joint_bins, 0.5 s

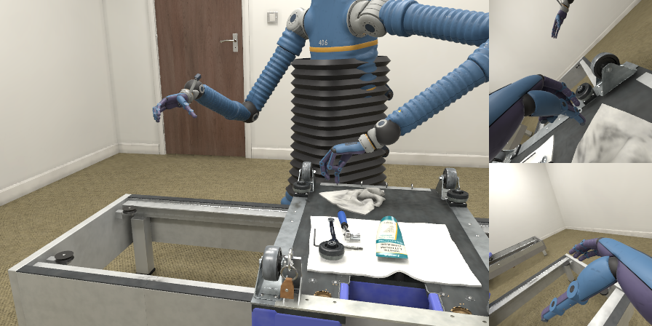R joints 35 17 -26 98 33 -42 63, 841 -1 278, 25 85 -47, 97 -24 9, 116, tips 15 -27 139, 23 111 142, 6 111 142, -11 111 137. L joints -35 80 -1 116 -12 7 67, 462 468 81, 26 -22 -94, -71 61 -34, 20, tips 15 -23 144, 24 -59 142, 6 -59 142, -9 -32 70. Torso joints 233. Camera 1416 1496 517, -49 -83 -27, -86 51 -2

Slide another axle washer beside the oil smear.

128 128 128 128 128 128 128 255 128 128 128 128 128 128 128 128 128 128 128 128 60 113 188 146 128 110 124 44 128 128 128 128 128 128 128 128 128 128 128 128 128
